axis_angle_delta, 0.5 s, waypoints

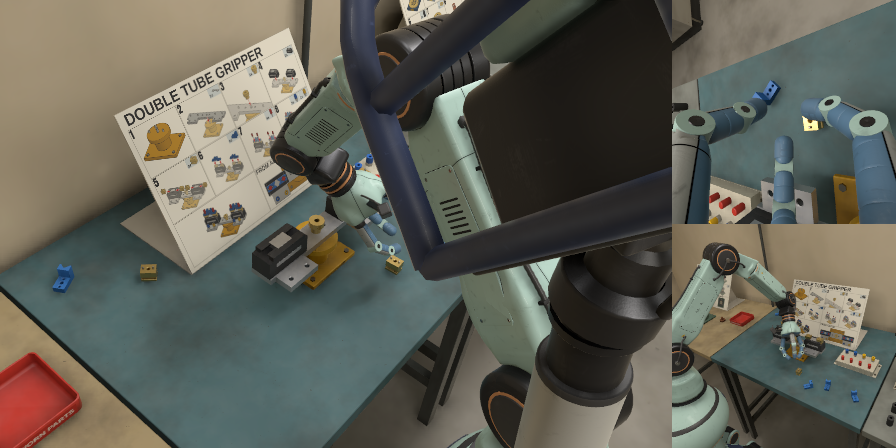R 323 -268 103, -55 -43 -72, 51 51 -70, 34, tips 0 -25 147, 22 13 147, -22 13 147. Base. Camera -33 484 889, 39 -61 -69, -79 -60 8

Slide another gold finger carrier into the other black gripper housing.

position: -0.2 -0.8 -2.2; rotation: 0.31 -0.61 -0.73 34.7; gripper: 3.4; thumb: 0.0 0.0 0.0; index: 0.0 0.0 0.0; middle: 0.0 0.0 0.0
base: 0.0 0.0 0.0
